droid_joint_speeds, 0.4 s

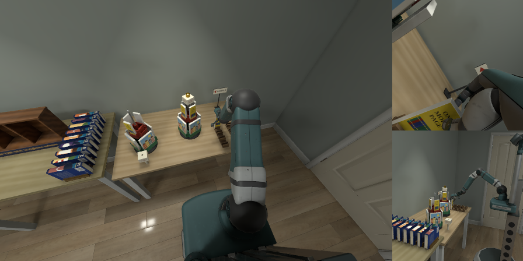R joints 11 52 97 -25 -23, 725 -134 141, 29 -30 -91, 96 12 27, 13, tips 15 27 124, 15 66 125, 6 44 75. Torso joints 646. Base. Head -9 50. Camera 16 161 874, 63 -10 -77, -16 -99 0

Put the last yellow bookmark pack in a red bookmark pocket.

[0.00, 0.00, 0.00, 0.00, 0.00, 0.95, 0.001, 0.014, 0.002, 0.001, -0.011, 0.000, 0.000, 0.000, 0.000, 0.000, 0.000, 0.000, 0.000, 0.00, 0.00]
